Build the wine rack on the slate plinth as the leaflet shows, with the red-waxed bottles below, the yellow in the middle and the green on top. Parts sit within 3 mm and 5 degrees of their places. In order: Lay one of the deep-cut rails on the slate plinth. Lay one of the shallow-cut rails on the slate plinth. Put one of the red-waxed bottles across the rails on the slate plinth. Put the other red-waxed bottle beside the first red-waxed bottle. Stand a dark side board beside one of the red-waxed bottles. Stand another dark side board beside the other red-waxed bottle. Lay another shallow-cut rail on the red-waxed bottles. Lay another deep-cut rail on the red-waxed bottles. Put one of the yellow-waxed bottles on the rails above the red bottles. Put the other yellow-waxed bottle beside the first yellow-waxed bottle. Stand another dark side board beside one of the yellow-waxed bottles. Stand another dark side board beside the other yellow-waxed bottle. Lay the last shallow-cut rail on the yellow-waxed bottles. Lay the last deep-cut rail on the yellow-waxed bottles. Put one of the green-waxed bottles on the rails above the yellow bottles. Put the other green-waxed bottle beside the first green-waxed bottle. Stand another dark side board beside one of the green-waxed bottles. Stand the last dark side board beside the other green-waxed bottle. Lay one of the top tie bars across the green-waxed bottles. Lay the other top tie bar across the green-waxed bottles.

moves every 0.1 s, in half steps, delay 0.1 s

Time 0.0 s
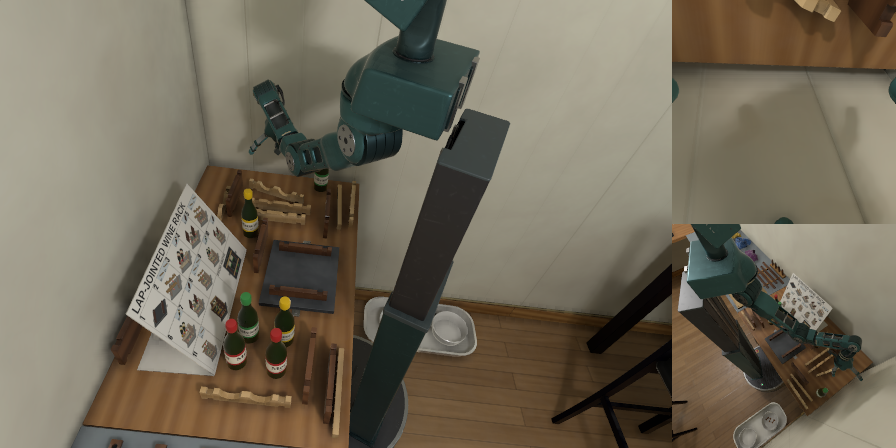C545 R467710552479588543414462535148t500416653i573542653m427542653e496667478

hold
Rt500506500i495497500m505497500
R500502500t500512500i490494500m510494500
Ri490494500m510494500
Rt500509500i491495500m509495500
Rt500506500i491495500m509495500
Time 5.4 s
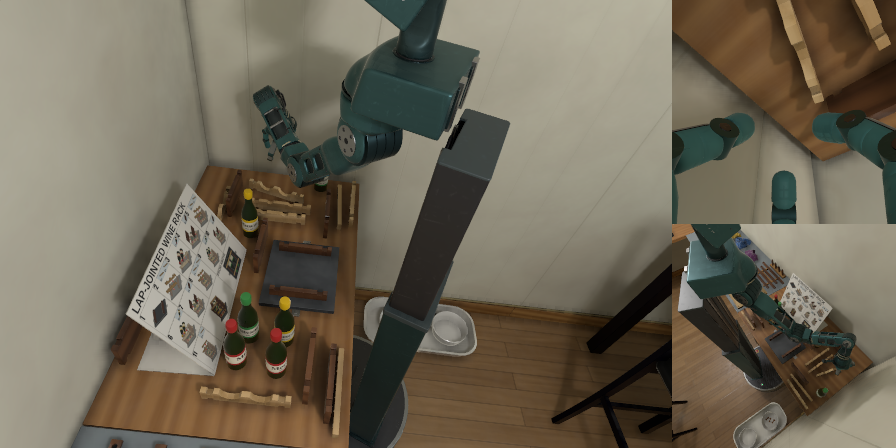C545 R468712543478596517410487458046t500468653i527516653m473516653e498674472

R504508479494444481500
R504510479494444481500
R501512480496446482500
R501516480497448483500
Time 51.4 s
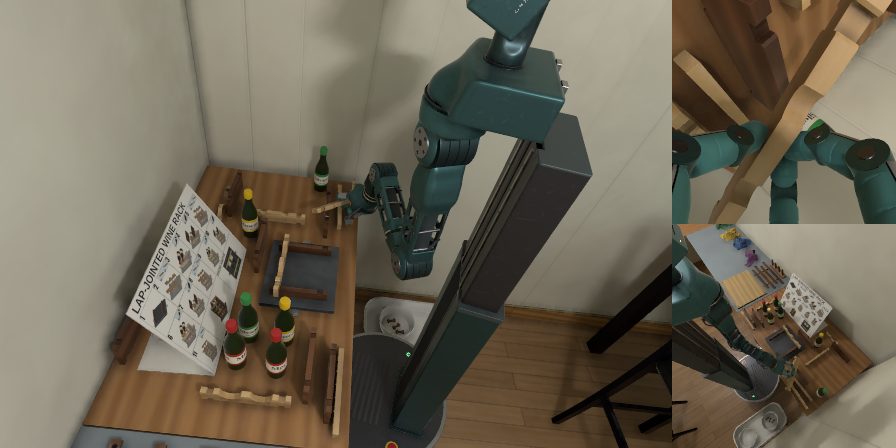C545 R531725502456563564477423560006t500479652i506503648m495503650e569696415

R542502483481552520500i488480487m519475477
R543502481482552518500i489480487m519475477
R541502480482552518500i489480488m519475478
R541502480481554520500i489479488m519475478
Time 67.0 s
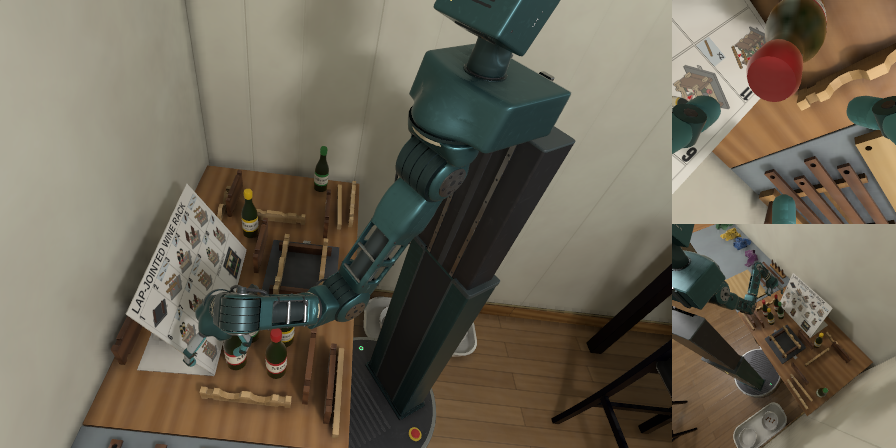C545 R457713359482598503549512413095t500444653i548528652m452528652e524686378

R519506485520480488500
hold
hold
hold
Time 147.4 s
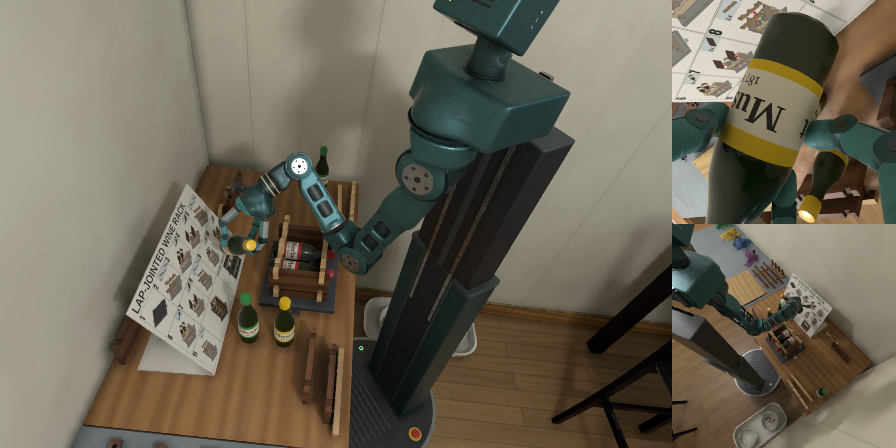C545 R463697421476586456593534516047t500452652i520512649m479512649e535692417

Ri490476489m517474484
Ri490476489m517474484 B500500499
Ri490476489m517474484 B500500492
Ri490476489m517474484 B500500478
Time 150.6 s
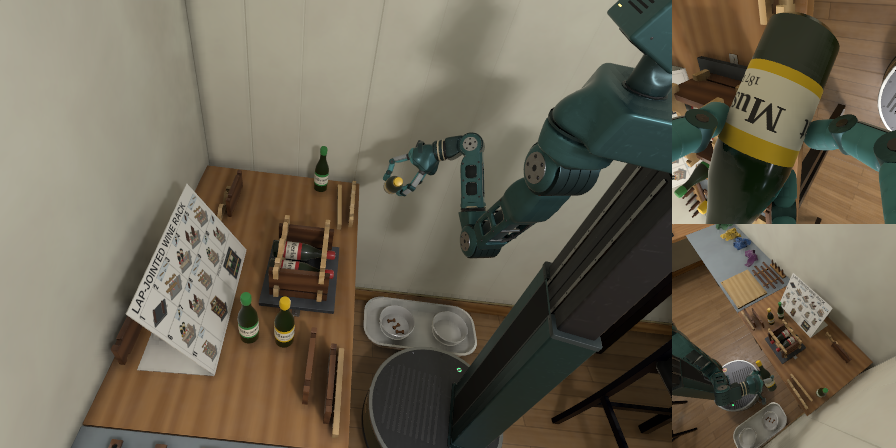C545 R569696489451586486576535446047t500452652i520512649m479512649e616692434

Ri493477492m518474485
Ri493477492m518474485
Ri493477492m518474485
Ri493477492m518474485
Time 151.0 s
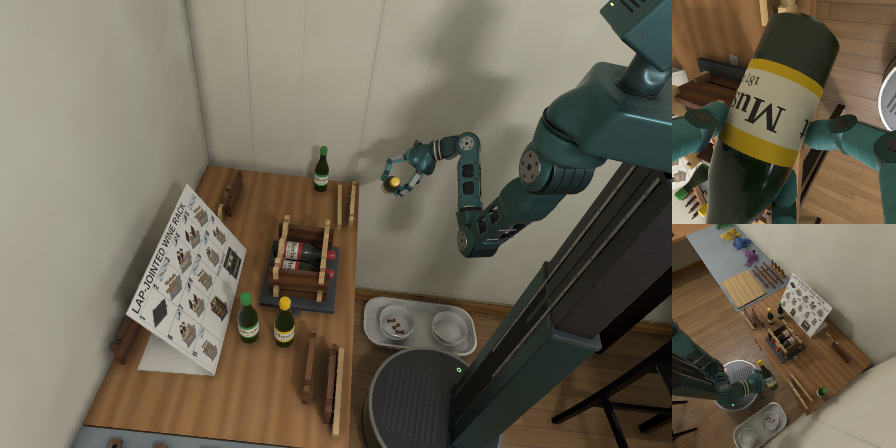C545 R567697489451586486577534446047t500452652i520512649m479512649e616692435

Ri493477492m518474485
Ri493477492m518474485
Ri493477492m518474485
Ri493477492m518474485
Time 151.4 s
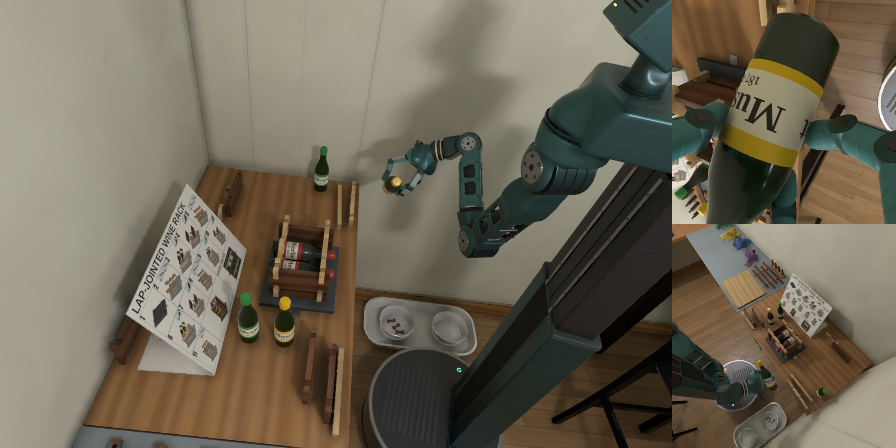C545 R567697489451586486577534446047t500452652i520512649m479512649e616692435

R501498498i493477492m518474485
R491496491507492499500i493477492m518474485
R477498484513482496500i493477492m518474485
R460498473521472495500i493477492m518474485
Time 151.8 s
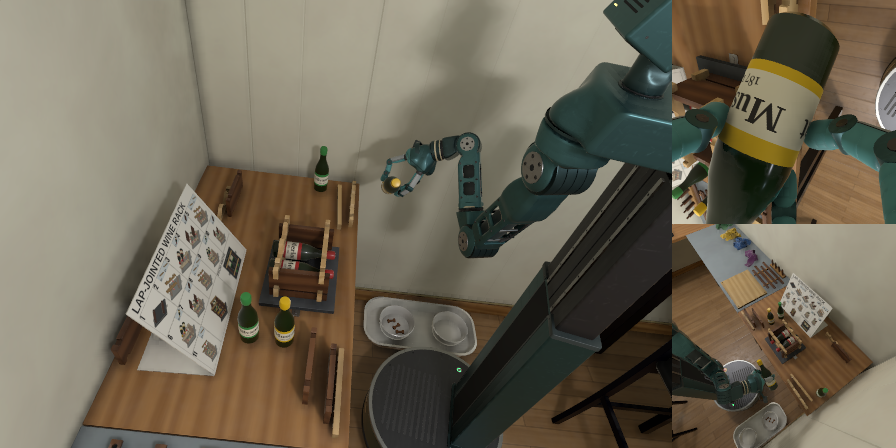C545 R565697488453588487580536452047t500452652i520512649m479512649e615692434

R446498464528464494500i493477492m518474485
R438498458533458492500i493477492m518474485
R436498454535454493500i493477492m518474485
R436496454537454494500i493477492m518474485
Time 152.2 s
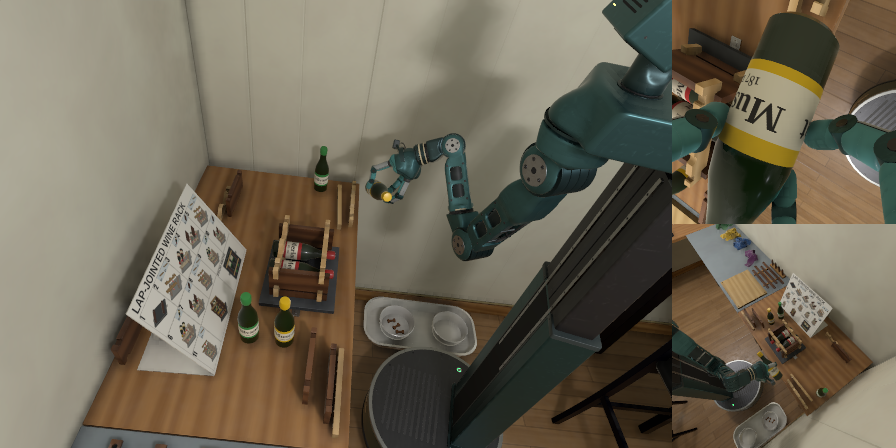C545 R551697478462592496592537491047t500452652i520512649m479512649e610692432

R436498454535454493500i493477492m518474485
R436498454535454493500i493477492m518474485
R434498453537452494500i493477492m518474485
R436498454537454494500i493477492m518474485
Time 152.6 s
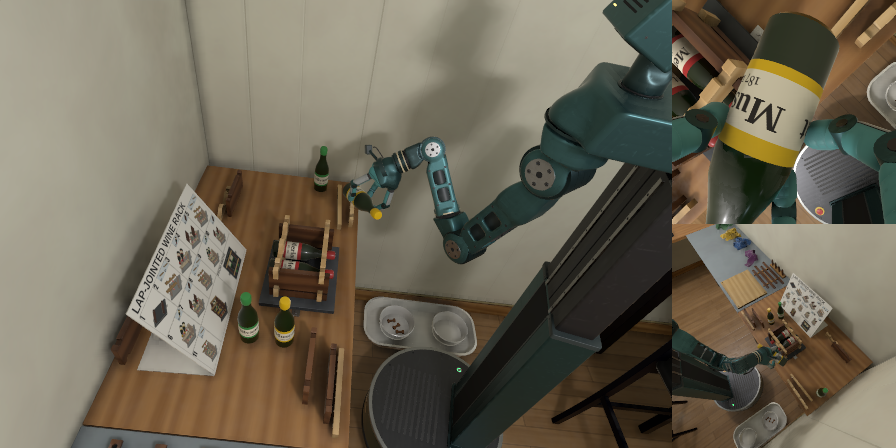C545 R539697470467594508591530527047t500452652i520512649m479512649e604692430

R436498454535454493500i493477492m518474485
R437498452535454493500t500544482i493477492m518474484
R437500452534452495500i493477492m518474484
R438500453534454495500i493477492m518474484
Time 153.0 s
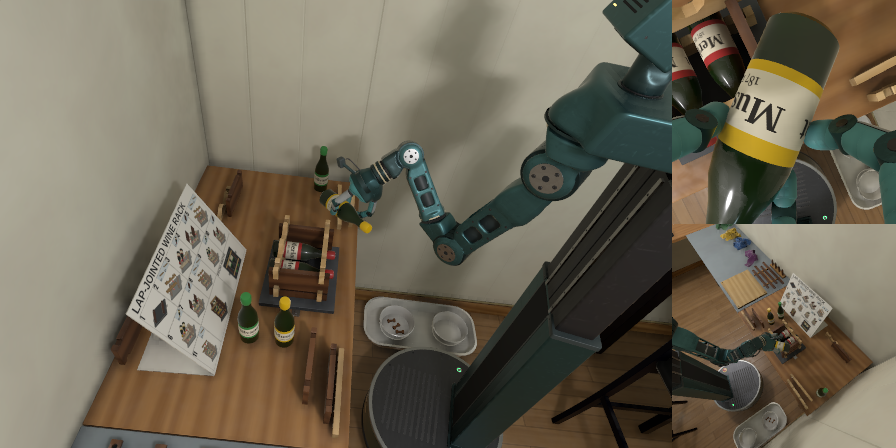C545 R524698460467592522575511566047t500452652i520512649m479512649e596691428

R437500452537454494500i493477492m518474485
R438500453537454494500i493477492m518474485
R438502453536452496500i493477492m518474485
R438504453534452495500i494477492m518474485
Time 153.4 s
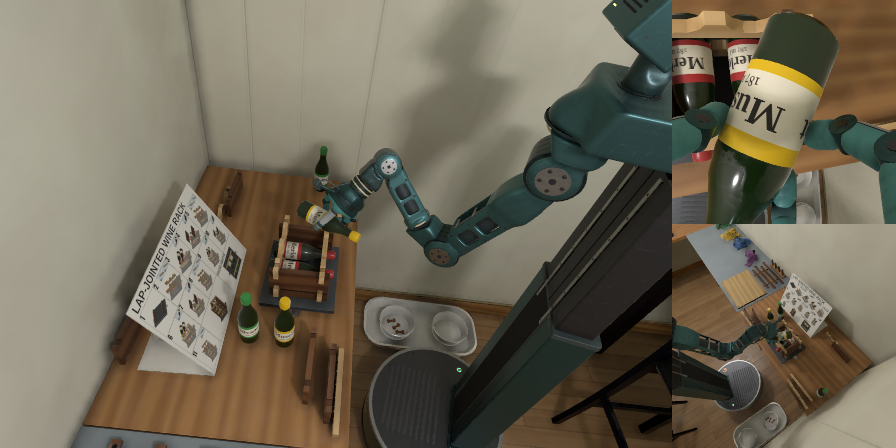C545 R512698452462586533552490585047t500452652i520512649m479512649e589689424

R440508454534454495500i494477492m518474484
R444512456534456495500i494477492m518474484
R450520461531460496500i494477492m518474484
R462528470524468496500i494477492m518474485
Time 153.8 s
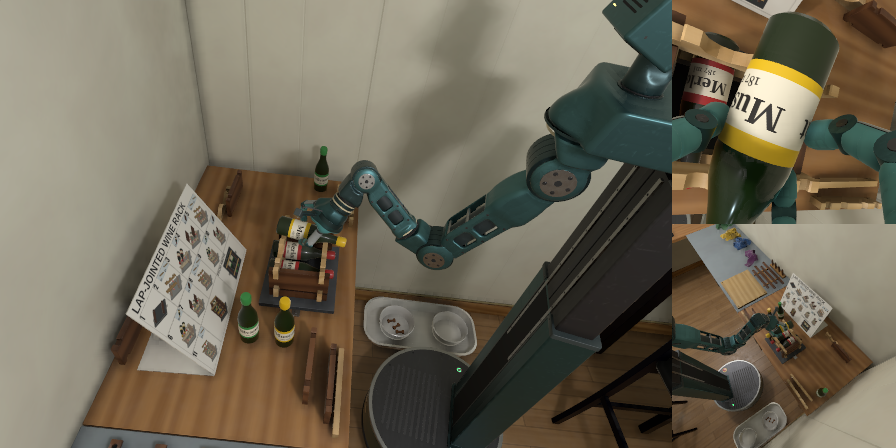C545 R500701443454579540522466591047t500452652i520512649m479512649e583687420

R475534478514478498500i494477492m518474484
R489524490507490499500i494477492m518474484
R497508496i494477492m518474484
Ri494477492m518474484
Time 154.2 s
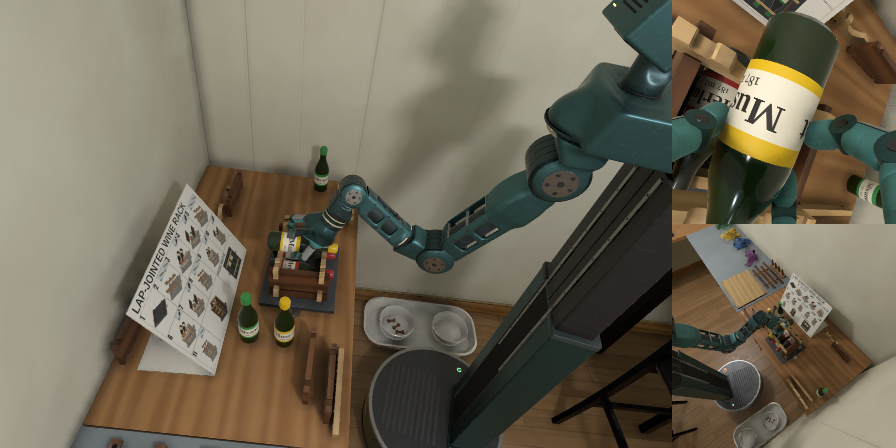C545 R496707440451577542513459590047t500452652i520512649m479512649e583687418

Ri494477492m518474484
Ri494477492m518474484
Ri494477492m518474484
R502500501i494477492m518474484
R502502501498500499500i494477492m518474484
R502504501499500497500i494477492m518474484
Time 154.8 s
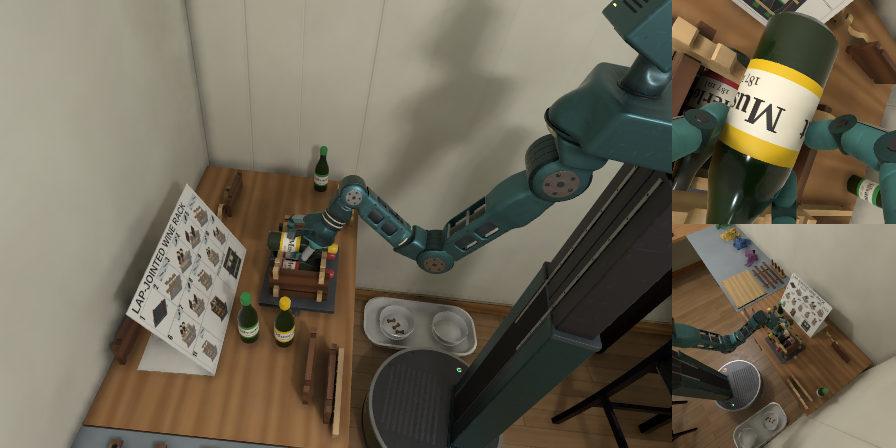C545 R496707440452577541513459590047t500452652i520512649m479512649e583687418

R500504500500502496500i494477492m518474484
R500504500500502496500i494477492m518474484
R500504500498502495500i494477492m518474484
R502506501i494477492m518474484
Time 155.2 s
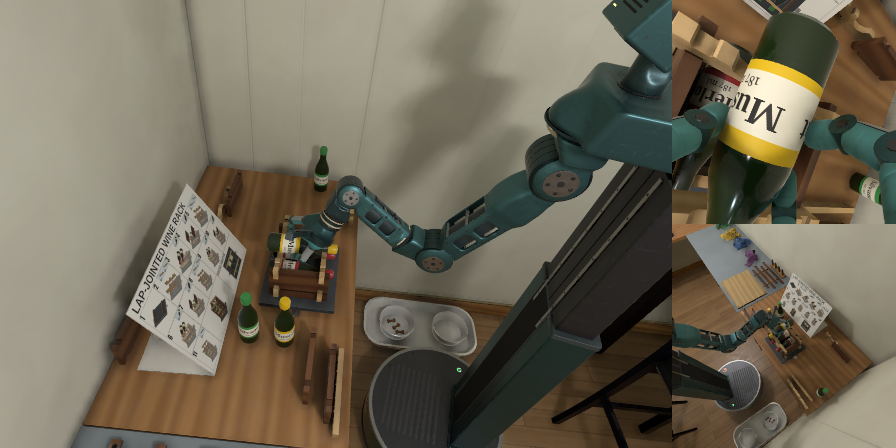C545 R496709440455579542513459590047t500452652i520512649m479512649e581686418

R502506501499502497500i494477492m518474484
R503508499i494477492m518474484
R501508498i494477492m518474484
R501510498i494477492m518474484
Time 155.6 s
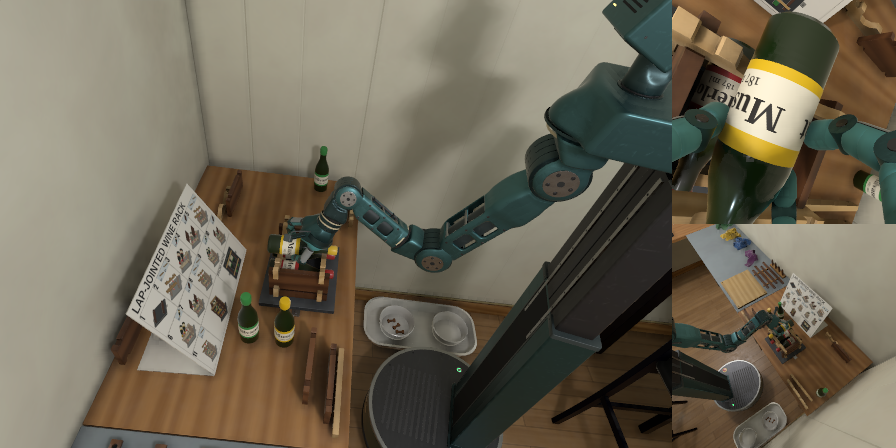C545 R496711440456580542513459590047t500452652i520512649m479512649e581686418

R500508500i494477492m518474484
R502508501i494477492m518474484
R502508501i494477492m518474484
R503508499i494477492m518474484
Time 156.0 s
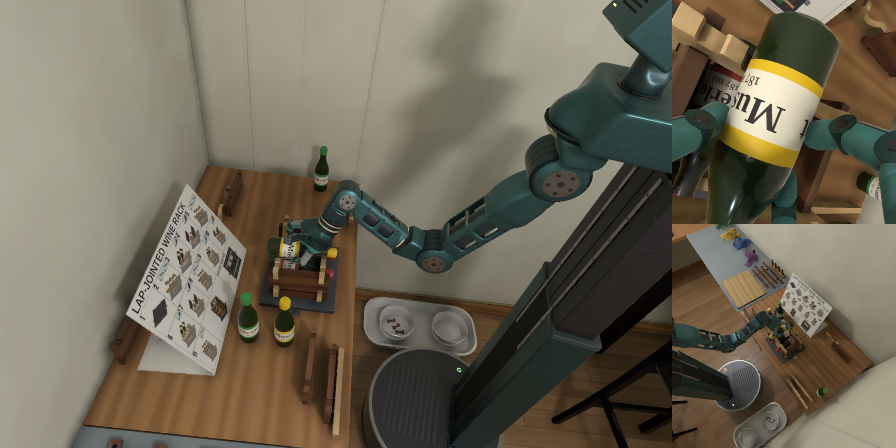C545 R496713440456580542513459590047t500452652i520512649m479512649e582687418

R501508498i494477492m518474484
R501508498i494477492m518474484
R500508500i494477492m518474484
R500506500i494477492m518474484
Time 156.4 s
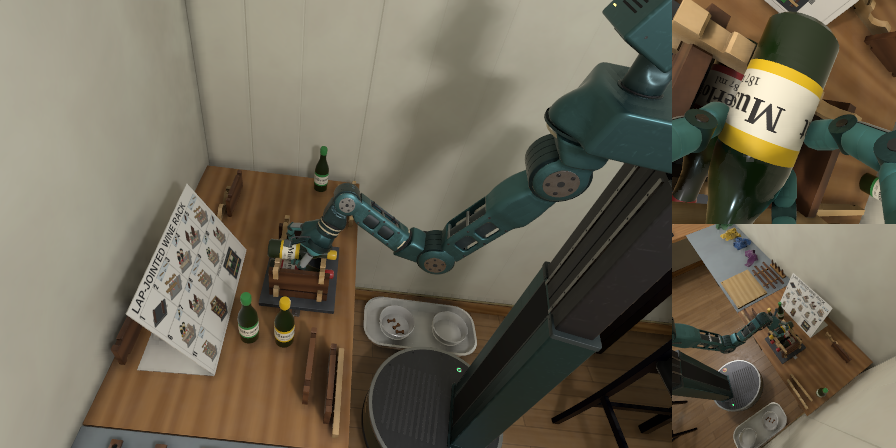C545 R496715440456579542513459590047t500452652i520512649m479512649e583687417

Ri494477492m518474484
R503500499i494477492m518474485
Ri494477492m518474485
Ri494477492m518474485
R500502500t500526494i493491497m512485493
Rt500502500i500499500m501498500
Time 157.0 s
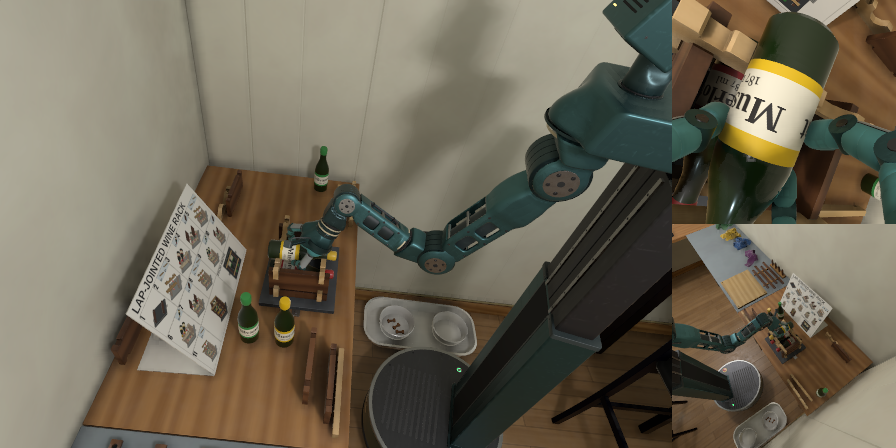C545 R496716440456579542513459590048t500452652i520512649m479512650e583687417

Rt500499500i501500500m499500500
R500504500t500499500i502501500m499501500
Rt500499500i502501500m499501500
Rt500499500i503502500m498501500
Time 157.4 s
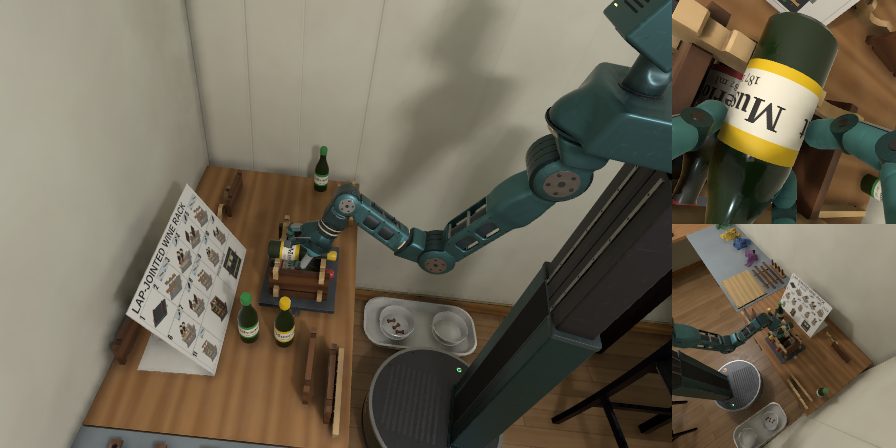C545 R496716440456579542513459590053t500449652i522513649m477513650e583687417

R501500498t500493500i513508502m488507501
R500498496t500487500i527516502m474515501
R501486494i527516502m475514502
R504468493t500494500i516509501m484509501
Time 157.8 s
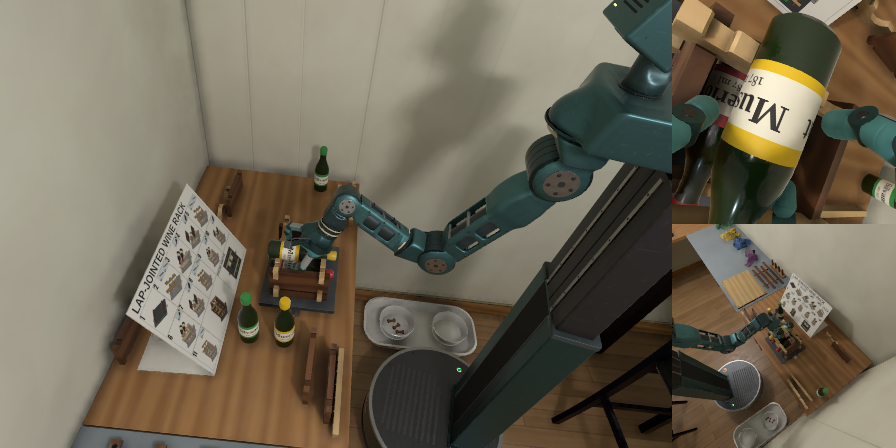C545 R496715440456579542513459590090t500440652i543525652m457525652e583687417

R508450484499498502500
R514434467496496507500t500502500
R519436440490492520500t500503500
R522458408481486533500t500504500
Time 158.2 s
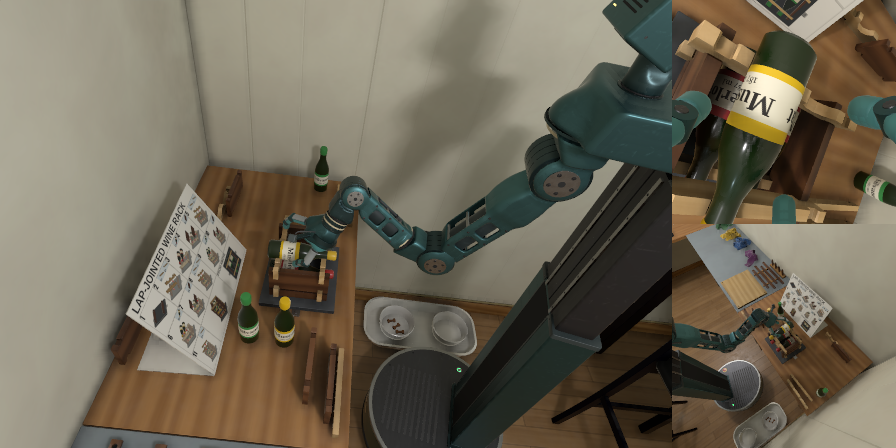C545 R499702430447577536513465593099t500439652i549528652m452528652e584688416

R523486386477482542500t500505500
R523510384474478547500
R518530393473478549500t500503500
R516548410476480548500
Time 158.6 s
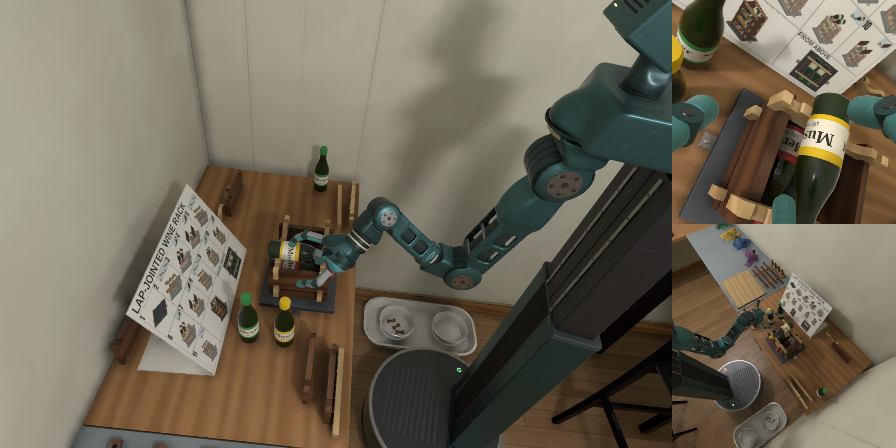C545 R503704406420559513506487599096t500443652i549528652m452528652e606695410

R514562428479484546500
R511570447484488541500
R510572462489494535500
R511568474494498530500
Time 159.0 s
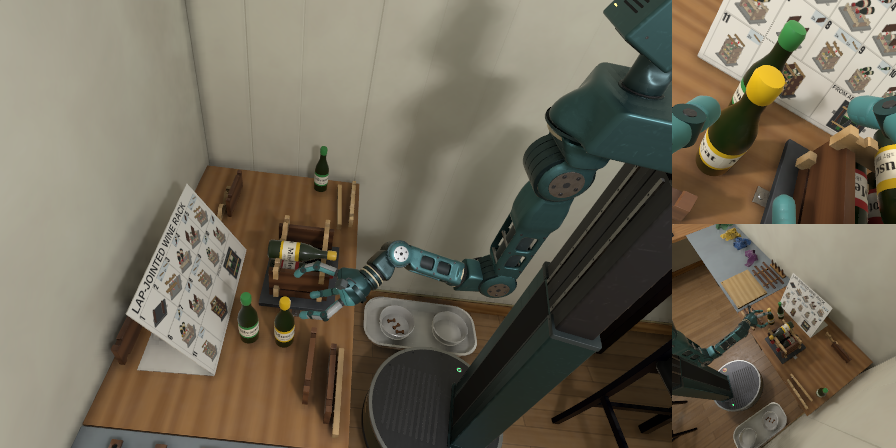C545 R504715396407538502502497600096t500444652i549528652m452528652e624696408

R511562479496502525500
R513556484496504521500
R511546487499504515500
R505534494499506511500
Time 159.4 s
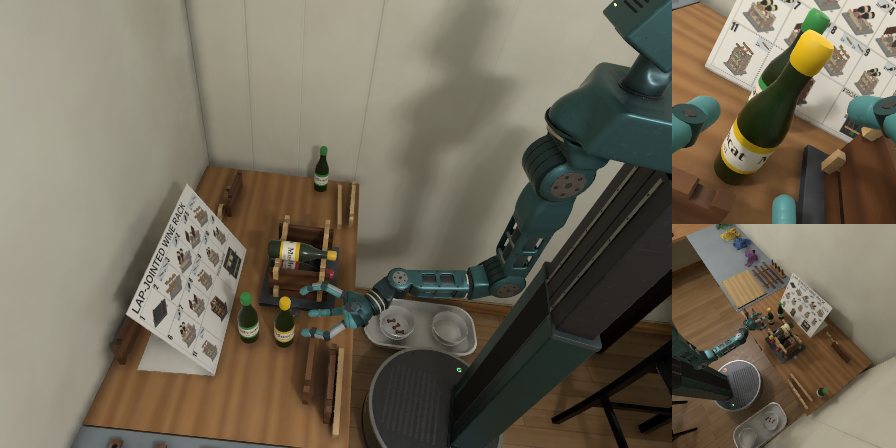C545 R507727392403523504504500600096t500444652i549528652m452528652e627696409

R502522496
R501510498501502503500
hold
hold
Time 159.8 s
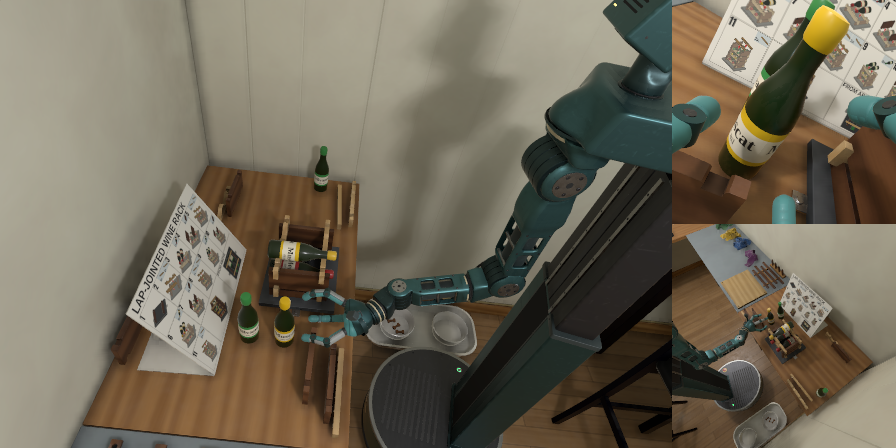C545 R507730392402521507507500600096t500444652i549528652m452528652e627696409

R479510501t500502500i498499500m502499500
R456524503t500504500i495497500m505497500
R442532504t500504500
R442534504t500505500i495497500m505497500
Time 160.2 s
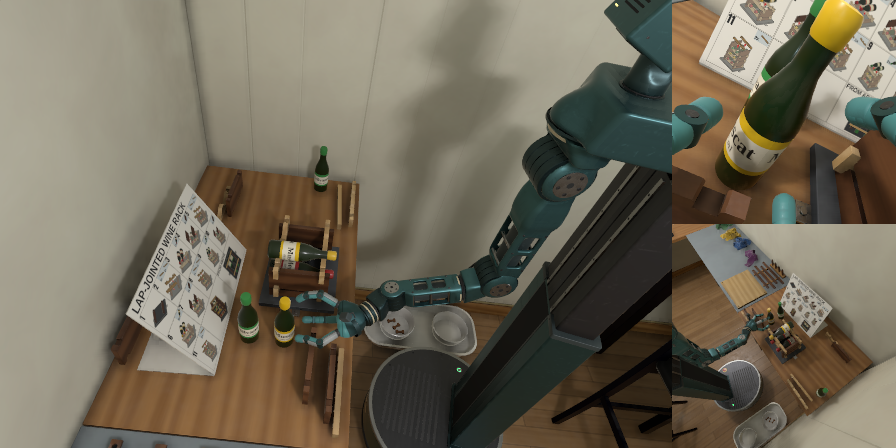C545 R500734392402520506507500600088t500447652i545526652m455526652e618696408

R453528503t500505500i496497500m504497500
R470518501t500505500i496497500m504497500
R487508500t500505500i496498500m504498500
Rt500505500i496498500m504498500
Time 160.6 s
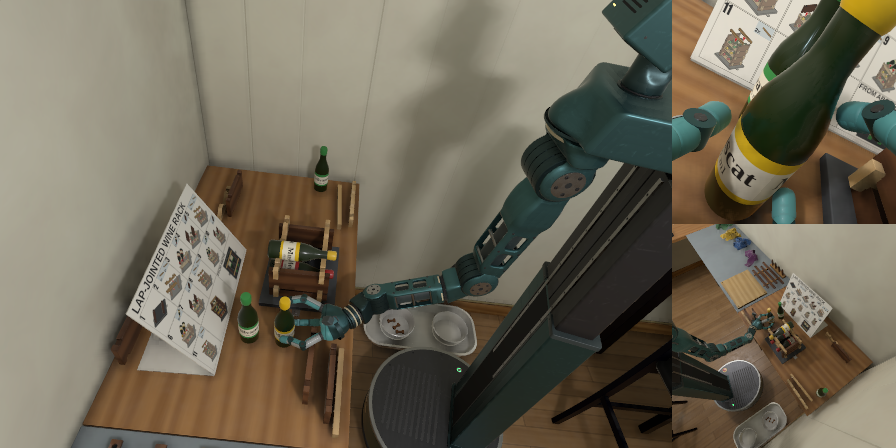C545 R492738393402520506507500600077t500453652i541523652m460523652e608695408

Rt500505500i496498500m504498500
Rt500505500i496498500m504498500
Rt500505500i496498500m500500501
Rt500499500i496498500m499500500
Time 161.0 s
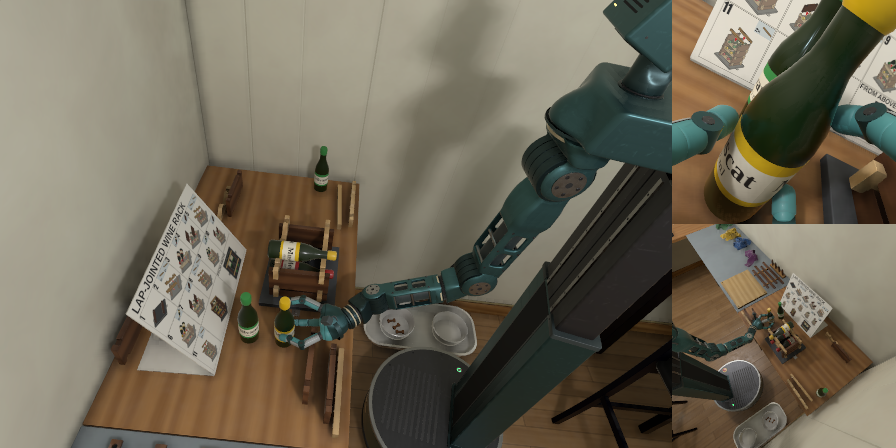C545 R493738393402521506506500600069t500457653i535520652m461523653e608695408

Rt500499500i496498500
Ri496498500
Ri496498500
Rt500508498i492495498m509495498
Rt500522494i476486490m527485491
Rt500535487i462478478m540477480
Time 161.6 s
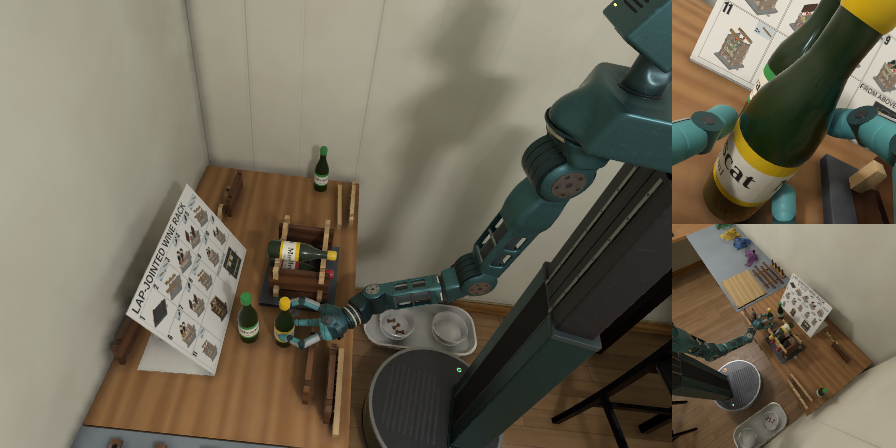C545 R492738393402521506507500600062t500457652i531518652m466520651e608695408

Rt500538485i461477476m539478479
Rt500539484i465479478m534480482
Rt500539485i468480480m529482484
Ri470480481m526483485
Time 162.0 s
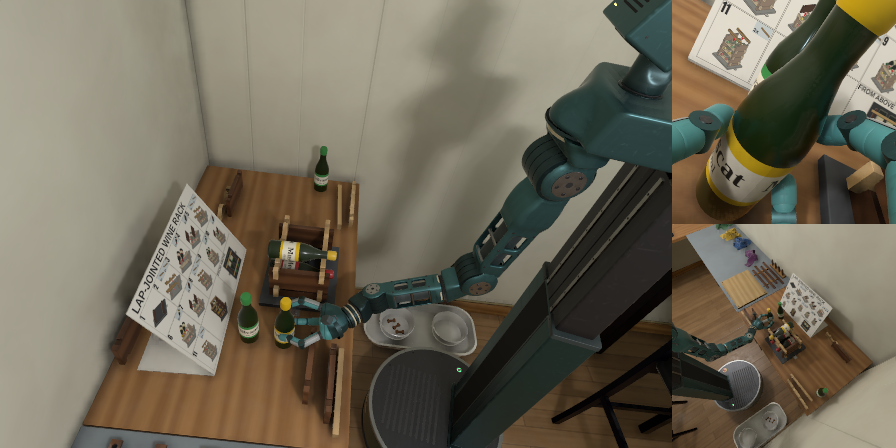C545 R492738393402520506506500600053t500454652i525515650m474515650e608695408

R501502498i471480482m525483486
R500492500i471479482m524483486
R502478501i472479482m524482486
R500454500502498501500i473478482m522483487
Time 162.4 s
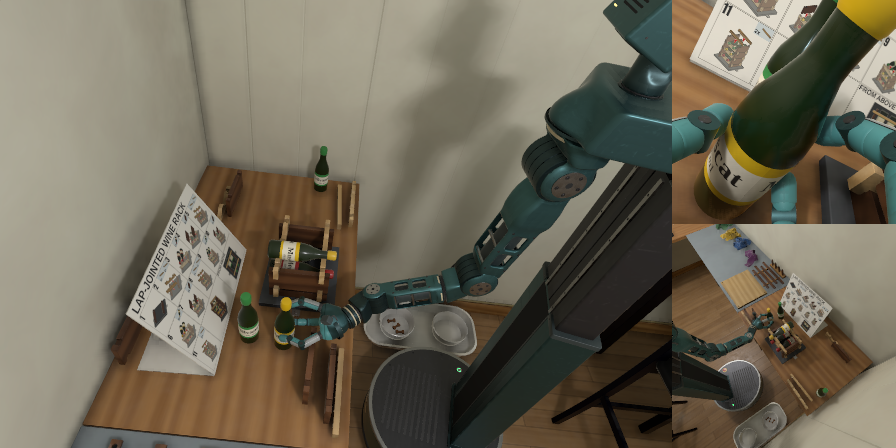C545 R493736393402521506507500600051t500454652i524514650m476514649e610695408

R499434502507494504500i474478482m520483487
R498420508520484510500i475477482m520482487
R496418516534476517500i475476482m519482487
R496426521544470520500i476476482m519482488
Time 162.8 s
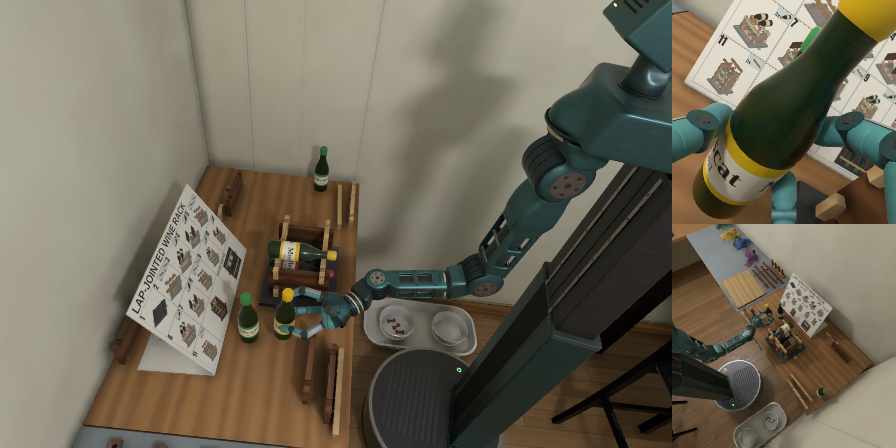C545 R492721394401515498496486599051t500454652i524514650m476514649e613696409

R495438522548468520500i476475482m518481488
R495444524546468519500i476475482m518481488
R495446524546468519500i477475483m517481489
R496448525546468519500t500541484i477474482m516481489
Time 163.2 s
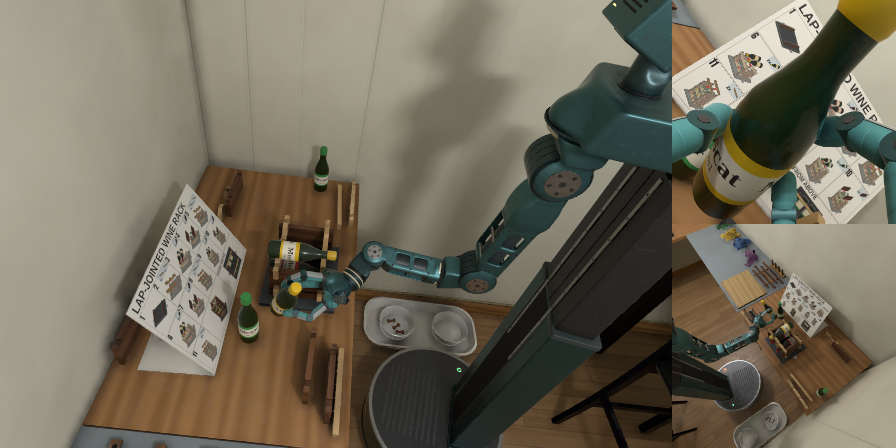C545 R491709398403505478478452585051t500454652i524514650m476514649e608695411

R495450527546468519500i478474483m515481490
R496454530547468517500i478474483m515481490
R495456533548470515500i479473483m514481490
R496462538548470515500i479473483m513481490
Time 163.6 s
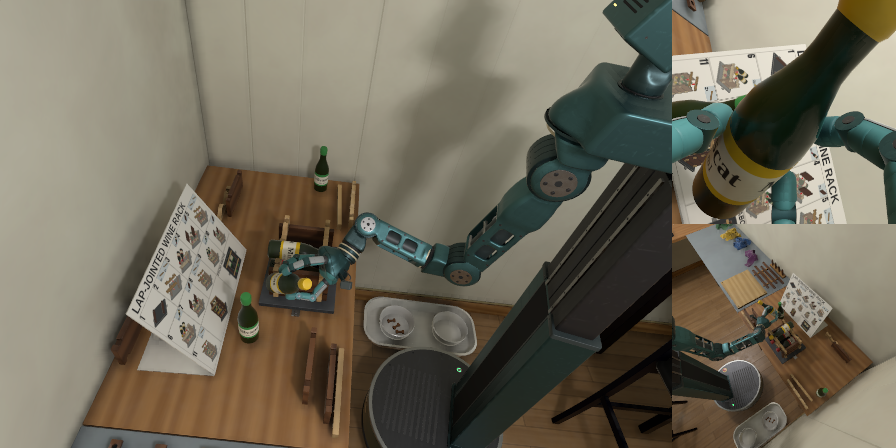C545 R491698405411505455469420552051t500453652i524514649m476514649e599693416

R497466541549470513500i479472483m513481491
R497472546550470512500i480472483m512481491
R497474550550470512500i480472483m511481491
R501478552549470509500i481472483m510480491
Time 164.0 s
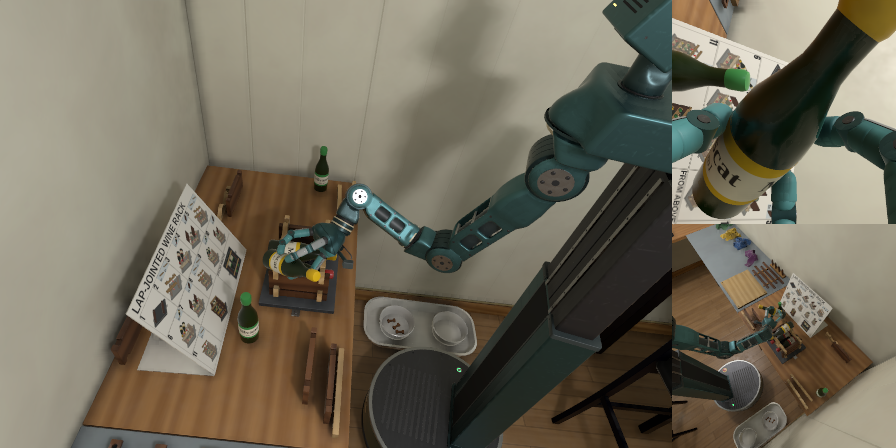C545 R490693414422517440470406513051t500453652i524514649m476514649e588689423

R500482554550472507500i481472484m510480492
R502486555552472508500i481472484m509479492
R502492555553470506500i481472484m509479492
R503496557552470504500i481472484m508479492
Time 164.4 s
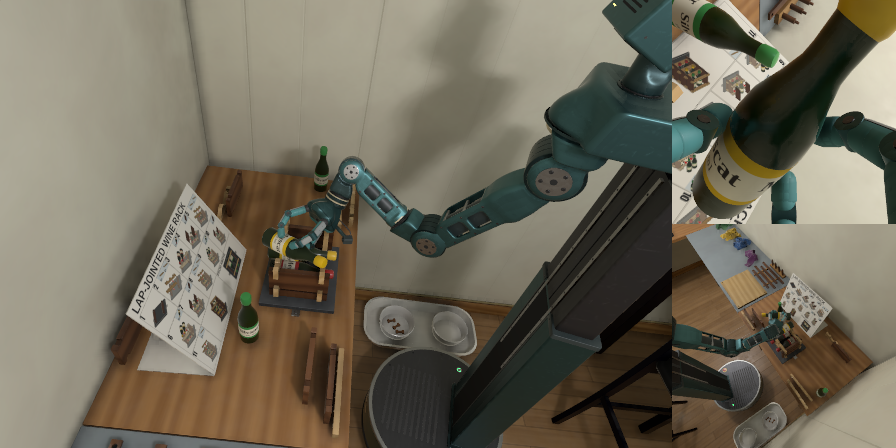C545 R491692426434538435476408471051t500453652i524514649m476514649e579683430

R504502558550470503500i481473484m508478492
R508510560552470499500i481473485m507478492
R509514558552470495500i481473485m507477492
R510518556551470492500i481473485m507477492
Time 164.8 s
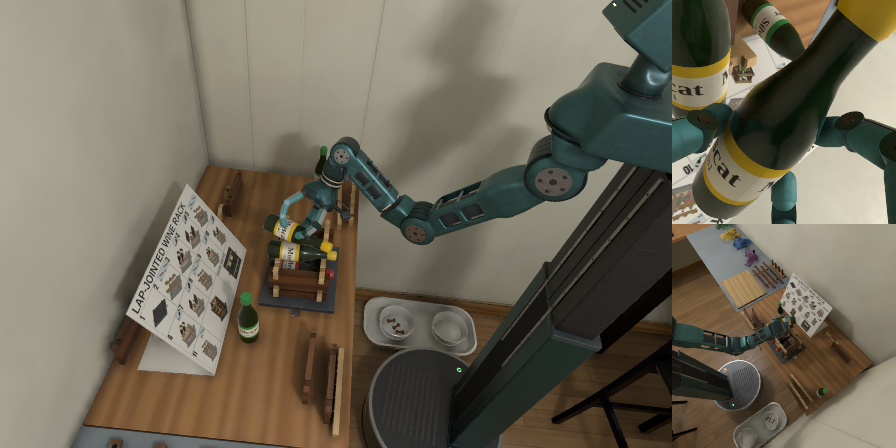C545 R493695439450562440485426435051t500453652i524514649m476514649e572677434

R512522553550470489500i481473485m507477493
R512528548548472488500i481473485m506477493
R511530546544476488500i481473485m506477493
R510536534534480490500i481473485m506477493
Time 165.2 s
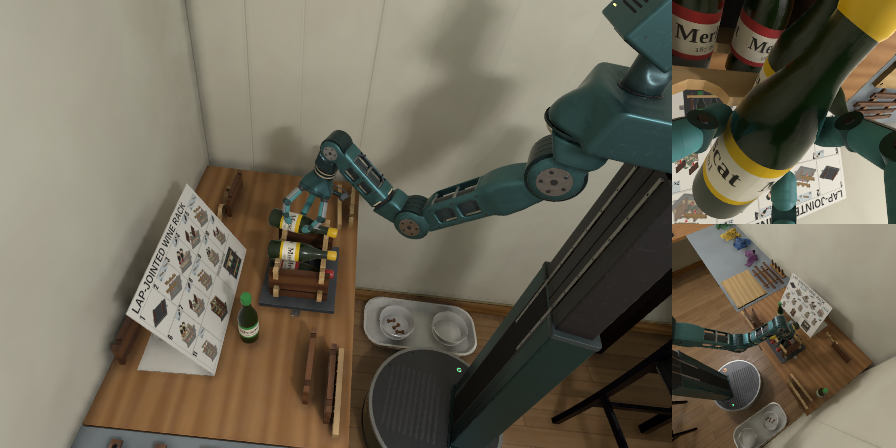C545 R495701449465581454494449414051t500453652i524514649m476514649e568674434

R506536523524486492500i481473485m506477493
R504524511513494496500i481473485m506477493
R501508503504498500500i480473485m506477493
Ri480473485m506477493
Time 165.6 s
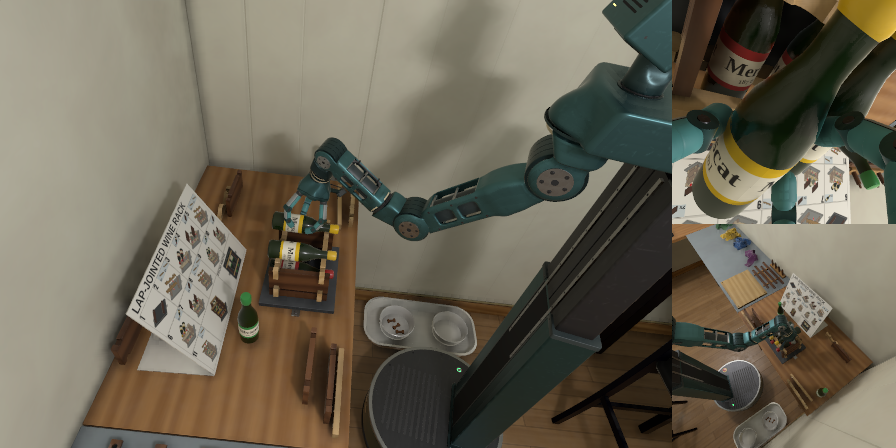C545 R496707452471587461498459409051t500453652i524514649m476514649e568674432

Ri480473485m505477493
R502496501502500501500i480473484m505477493
R502500501i480473484m505477493
R501506498t500542483i480473484m505477493
R501508498501498498500i480473484m505477493
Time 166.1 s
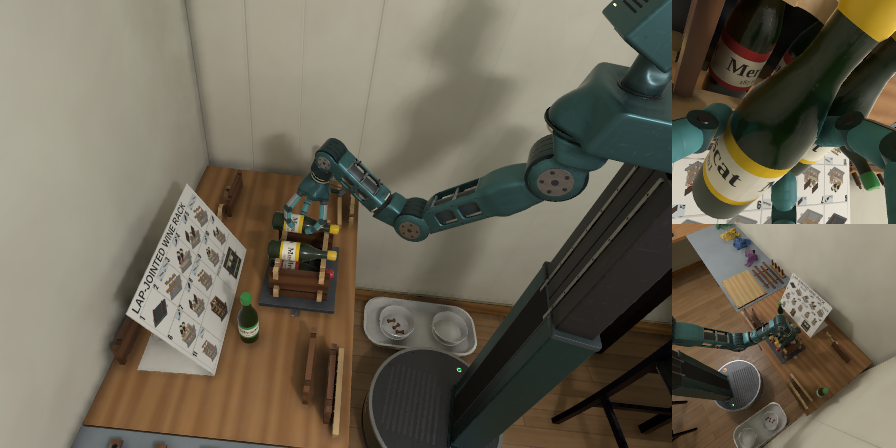C545 R496707452470588462499460409051t500454652i524514650m476514649e569675432

R501508498499498497500i480473484m505477493
R503506499499498497500i480473484m505477493
R503508499i480473484m504477493
R502508501i479473484m504477493
